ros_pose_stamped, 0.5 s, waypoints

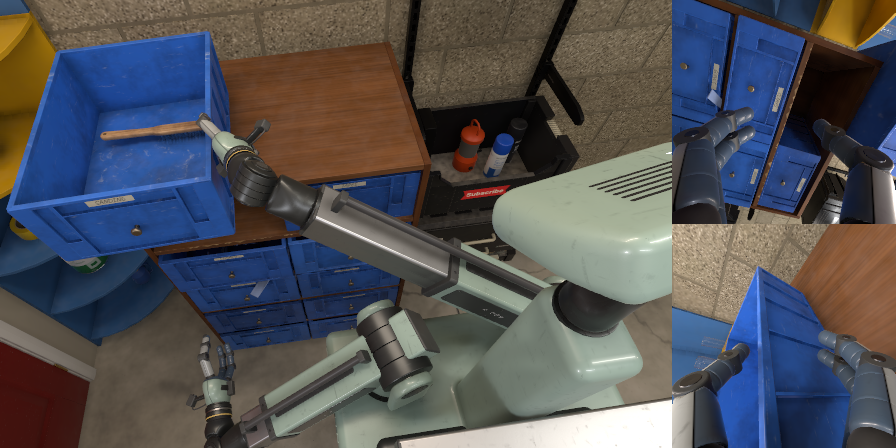R 471 450 1407, 88 30 -35, -12 -58 -80, 76, tips 0 -48 146, 12 46 147, -12 46 147. L 189 582 962, 100 8 -4, 2 25 97, 65, tips 0 41 145, 12 -41 146, -12 -40 146. Camera -186 284 2017, 55 -4 -84, -13 -99 -4
right_pose: {position: {x: 0.4709, y: 0.4500, z: 1.4069}, orientation: {x: -0.772, y: 0.285, z: -0.441, w: 0.358}}
right_gripper: {position: 0.0763}
right_thumb: {thumb_x: 0.0000, thumb_y: -0.0475, thumb_z: 0.1458}
right_index: {index_x: 0.0115, index_y: 0.0457, index_z: 0.1467}
right_middle: {middle_x: -0.0115, middle_y: 0.0461, middle_z: 0.1466}
left_pose: {position: {x: 0.1889, y: 0.5820, z: 0.9624}, orientation: {x: 0.416, y: 0.588, z: 0.446, w: 0.530}}
left_gripper: {position: 0.0650}
left_thumb: {thumb_x: 0.0000, thumb_y: 0.0415, thumb_z: 0.1452}
left_index: {index_x: 0.0115, index_y: -0.0408, index_z: 0.1461}
left_middle: {middle_x: -0.0115, middle_y: -0.0405, middle_z: 0.1461}

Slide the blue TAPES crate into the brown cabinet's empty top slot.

right_pose: {position: {x: 0.4994, y: 0.4789, z: 1.3993}, orientation: {x: -0.772, y: 0.285, z: -0.441, w: 0.358}}
right_gripper: {position: 0.0762}
right_thumb: {thumb_x: 0.0000, thumb_y: -0.0478, thumb_z: 0.1456}
right_index: {index_x: 0.0115, index_y: 0.0458, index_z: 0.1463}
right_middle: {middle_x: -0.0115, middle_y: 0.0458, middle_z: 0.1466}
left_pose: {position: {x: 0.1889, y: 0.5819, z: 0.9625}, orientation: {x: 0.417, y: 0.589, z: 0.446, w: 0.530}}
left_gripper: {position: 0.0655}
left_thumb: {thumb_x: 0.0000, thumb_y: 0.0417, thumb_z: 0.1452}
left_index: {index_x: 0.0115, index_y: -0.0411, index_z: 0.1461}
left_middle: {middle_x: -0.0115, middle_y: -0.0408, middle_z: 0.1461}
